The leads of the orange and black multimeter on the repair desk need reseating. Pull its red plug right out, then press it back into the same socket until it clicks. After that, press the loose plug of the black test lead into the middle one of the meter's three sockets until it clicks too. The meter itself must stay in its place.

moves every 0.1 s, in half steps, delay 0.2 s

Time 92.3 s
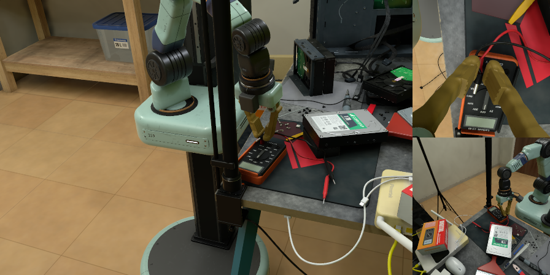C532 R521626450510599512580500439006e484548477

R496518499486500513500
R496518499488500513500
R497518497488500513500
hold
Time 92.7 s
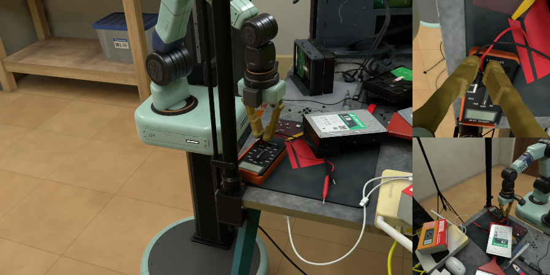C532 R521626450502600502580500439007e485547479

R496518499497500503500
hold
hold
R498508501506500500500
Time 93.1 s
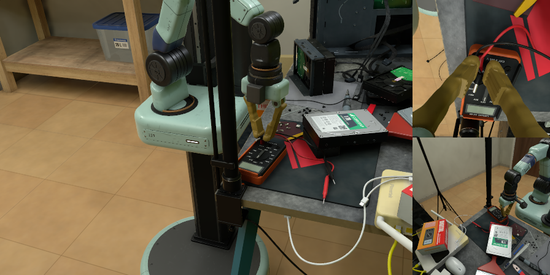C532 R521626449497600495580499440007e486547480

R497500503509500496500
R499496504512500493500
R500494506513500491500
R501496504513502491500
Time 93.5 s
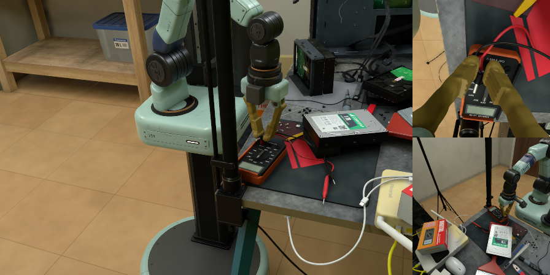C532 R521626450499600499580500440007e485548480

R501500502509502492500
R502506501506500495500
R500508500
R500510500498500501500
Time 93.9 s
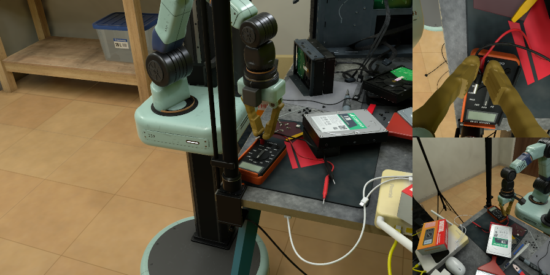C532 R521626450504600507579501439006e485547479

R500514500494500505500
R498516499491500508500
R498518499488500511500
R499518498486500513500
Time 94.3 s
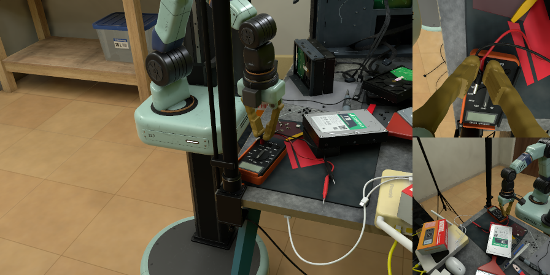C532 R521626450504600504579500439006e485547479

R497518497486500513500
R497518497485500515500
R495518496486500513500
R495518496491500508500
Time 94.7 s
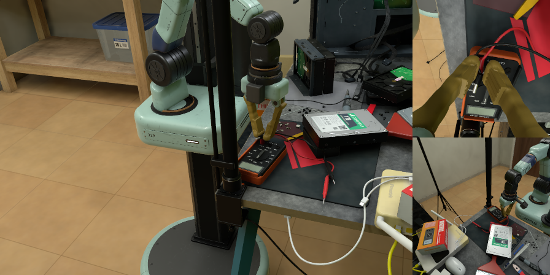C532 R521626450495600493579500439007e487548481

hold
hold
hold
hold
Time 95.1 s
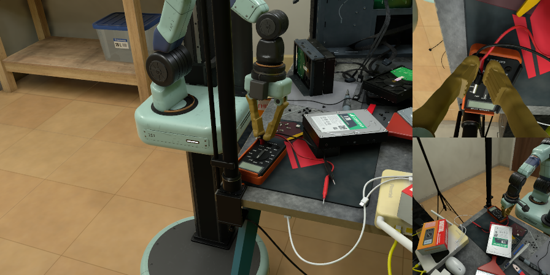C532 R521627450491599487579499439007e487548482

hold
hold
hold
hold
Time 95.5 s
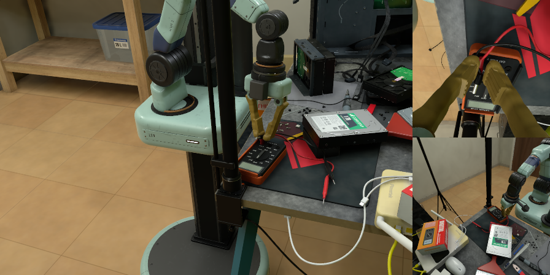C532 R521627450491599487579499439007e487548482

hold
hold
hold
hold
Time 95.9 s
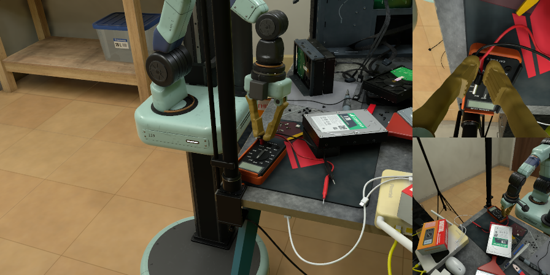C532 R521627450491599487579499439007e487548482

hold
hold
hold
hold
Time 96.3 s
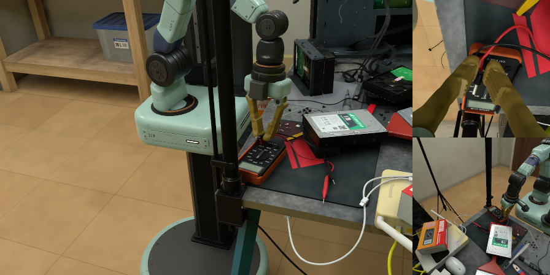C532 R521627449491599487579499439007e487548482

hold
hold
hold
hold
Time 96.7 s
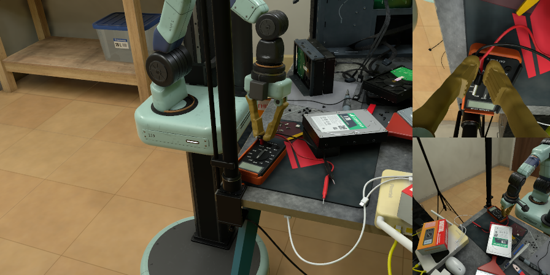C532 R521627449491599487580499439007e487548482

hold
hold
hold
hold
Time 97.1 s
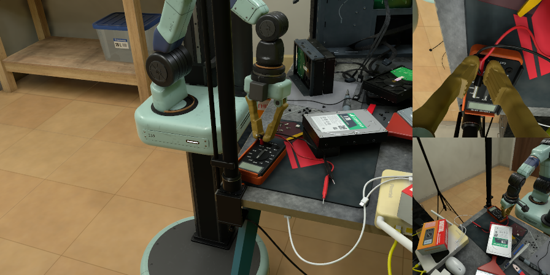C532 R521627450491599487579500439007e488548482

hold
hold
hold
hold
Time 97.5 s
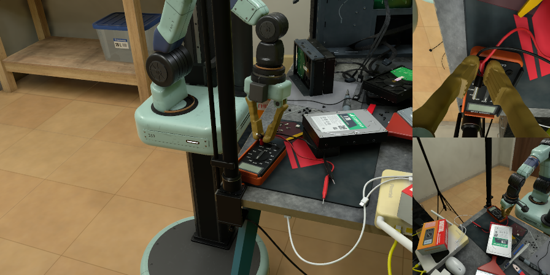C532 R521628450491599487579500439007e488548481

hold
hold
hold
hold
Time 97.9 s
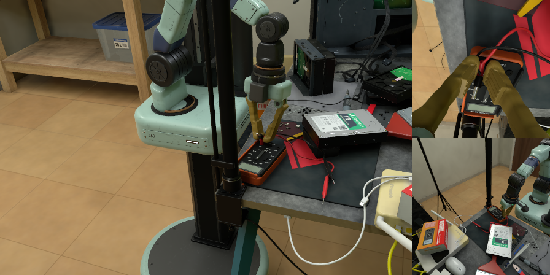C532 R521628449491599488580500439007e488548481

hold
hold
hold
hold
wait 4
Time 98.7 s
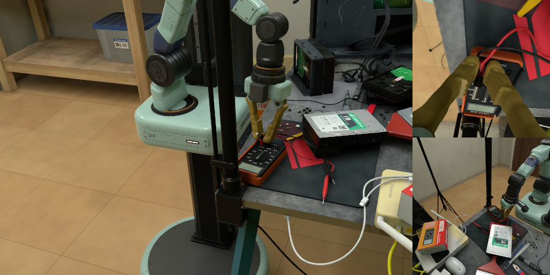C532 R521628449491599488580500439007e488548481

hold
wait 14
R498508501507500496500
R497506503518500488500
R499506504526500482500
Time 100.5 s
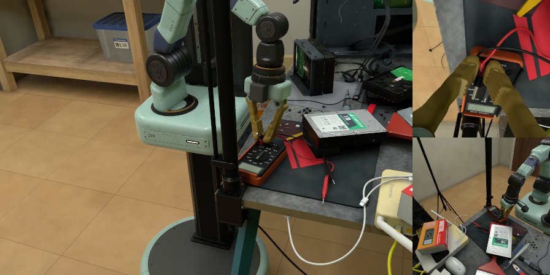C532 R521628449491599488580500439007e487548481

R499504504528500481500
R499506504526500482500
R501506504525502484500
R501508504518502488500
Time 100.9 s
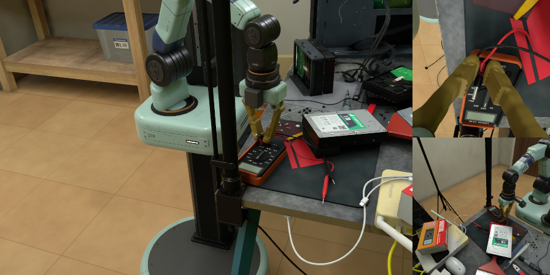C532 R521627450504600505580500440007e485548478

R499508504510500495500
hold
hold
R499506502
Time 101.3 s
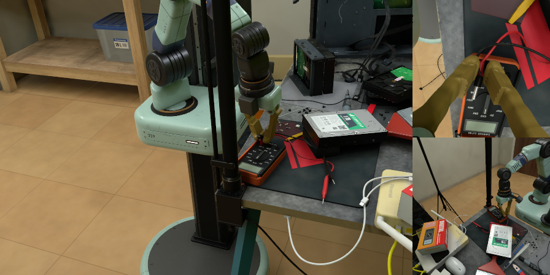C532 R521627450512598516580500439007e484548476

R499496502
R501484498
R503468488500496500500
R509462476498490501500
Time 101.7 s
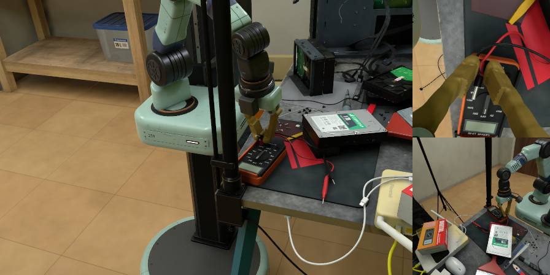C532 R521627450511598516580501439007e485548476

R519472456495482503500
R530486434491472504500
R535502414488464505500
R537516407488462505500
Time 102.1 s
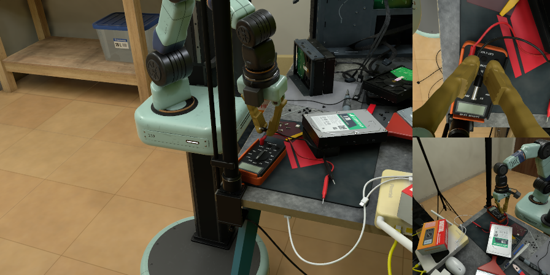C532 R524620443508599515585501448007e489552471

R532532409489464503500
R525542422489470503500
R515546446491480502500
R509542469494488500500
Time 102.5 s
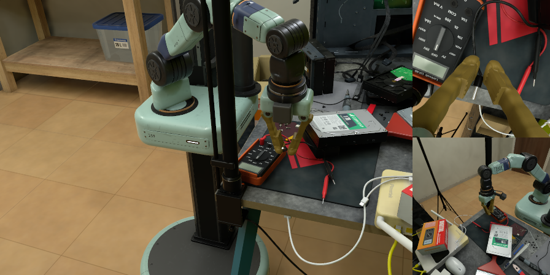C532 R531623427502600510595501469007e497562460

R504534485
R502524492
R501516496
R501508498500500500517
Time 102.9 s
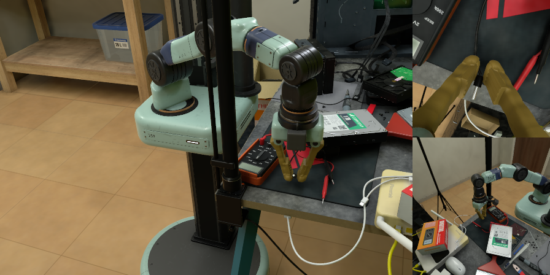C532 R533632419500600506598501479007e501572455

R500504500
hold
hold
hold
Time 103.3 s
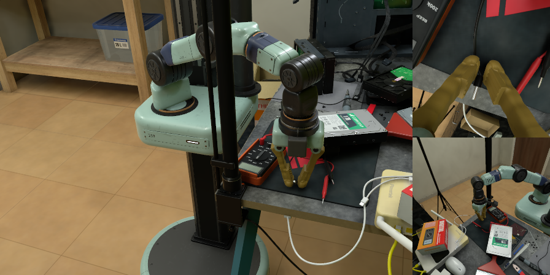C532 R533634418500600506598501479007e501573455

hold
R500498500
R500488500
R500476500
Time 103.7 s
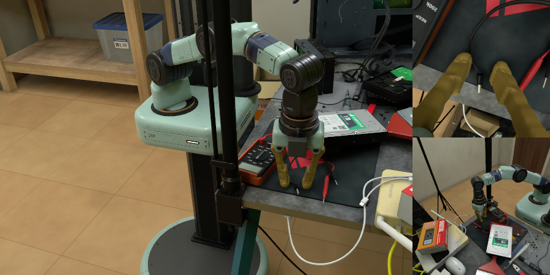C532 R533634418500600506598501479024e501573455

R501460502
R505452504
R505454504
R505466504
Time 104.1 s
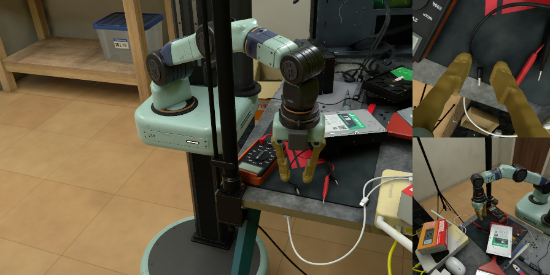C532 R533629418500600506598501479024e501572455

R501482502
R499494502
hold
hold
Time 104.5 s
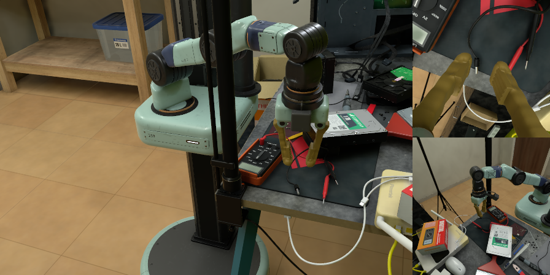C532 R534622419500600506598501479024e503576454

R498502501497486503500
R496502501493468509500
R494502500490454514500
R492504500489444518500
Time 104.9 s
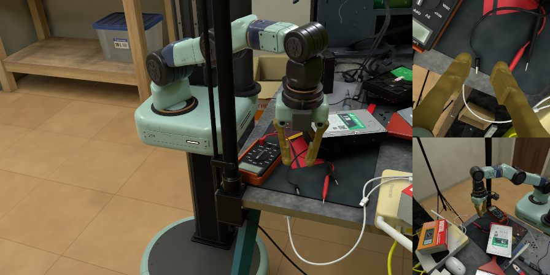C532 R534622419497600503599503489024e503575455

R492502500490440520500
R492502500491440523500
R494502498491440523500
R495502496493440525500
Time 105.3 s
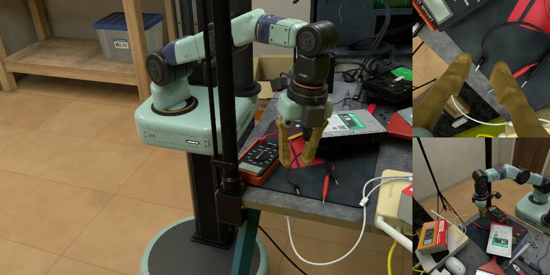C532 R532622419484598492594518530024e505572459

R495500496495440526500
R497500497495442526500
R497500497497442526500
R497500495497442526500
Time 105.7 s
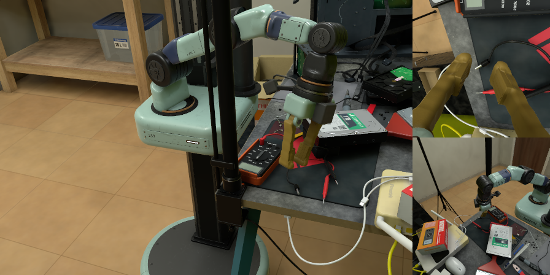C532 R531623419474594480571533562024e507571462

R497500495499442527500
R499498496498442529500
R499498496498442529500
R500500494498444529500
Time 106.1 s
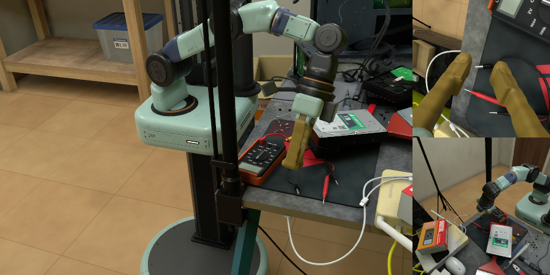C532 R531623417467587463526546585024e508567467

R500500494500444529500
R502498494500442529500
R502498494499442531500
R501500496499444531500
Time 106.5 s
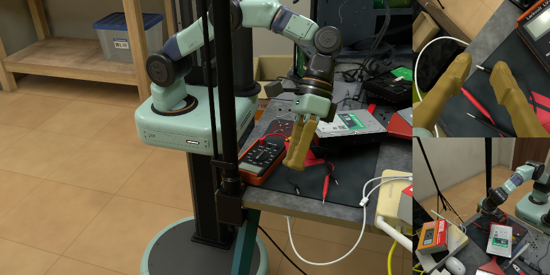C532 R531623416468579448479547585024e507563471

R501500496500444529500
R502498494500444529500
R504498495501444532500
R504500495501444532500
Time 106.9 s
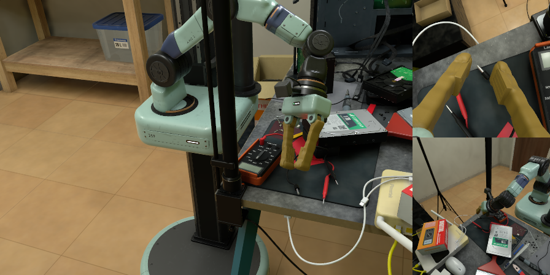C532 R531623415474573437441539570024e505560474

R503500497499444531500
R503500497500444529500
R503500497500444529500
R503502497500446529500
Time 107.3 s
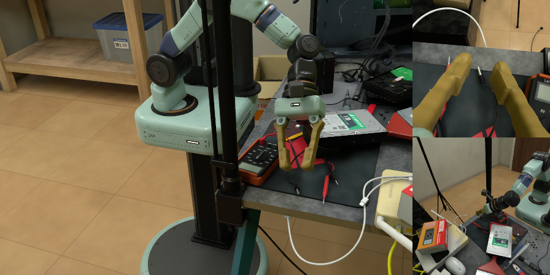C532 R532623414488568428408519534024e501556477

R502502499499456525500
R502502501501468517500
R500502500502482509500
hold
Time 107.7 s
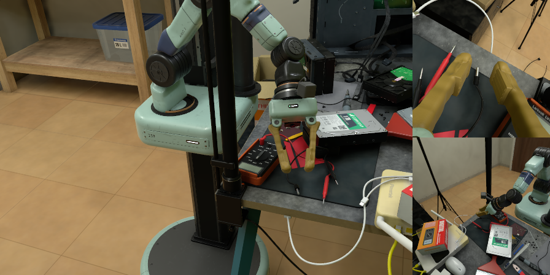C532 R533623414499567426400503504024e498554477

hold
hold
R500512500498500499495
R500526500498498499491
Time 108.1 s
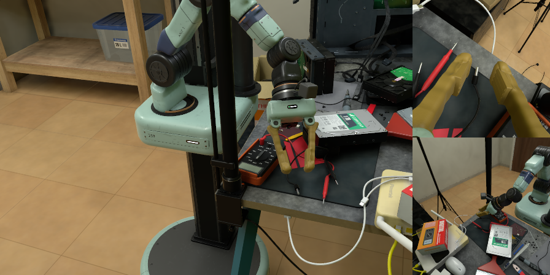C532 R533623414501567426400500499024e497553477

R500534500
R500534500
R500528500
R500520500
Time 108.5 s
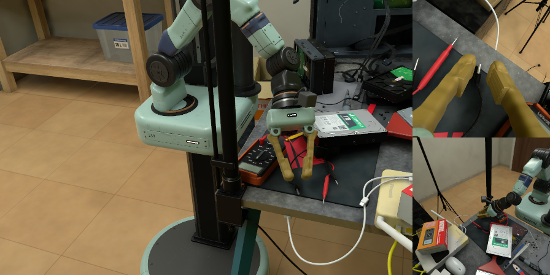C532 R533630414502566425400500498015e500555476

R500512500
R500508500
R500506500
hold
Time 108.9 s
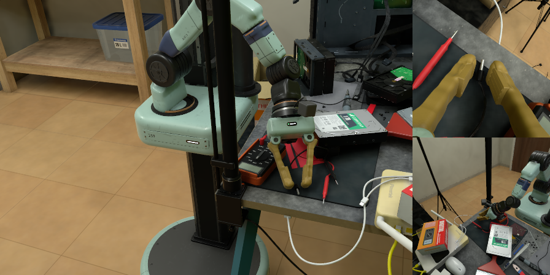C532 R533633413502567425400501498015e501557475

hold
R500502500502500501493
hold
hold
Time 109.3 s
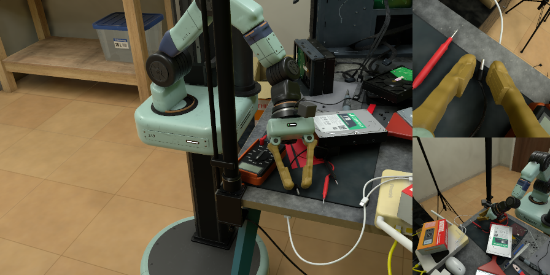C532 R533633413502567425400500498015e501557475

hold
hold
hold
hold
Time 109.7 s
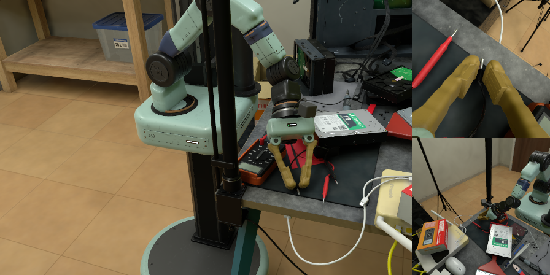C532 R533633414502567426400500498007e501557475

hold
R500494500
R500484500498502499500
R499470504
R497458512500506500500
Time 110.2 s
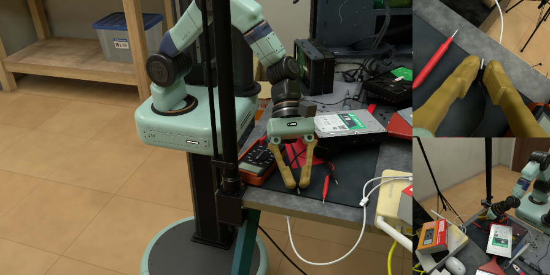C532 R533632413501567425400501499007e501556475

R488452528500514500500
R480452548500524500500
R469462570500534500500
R461474585500544500500
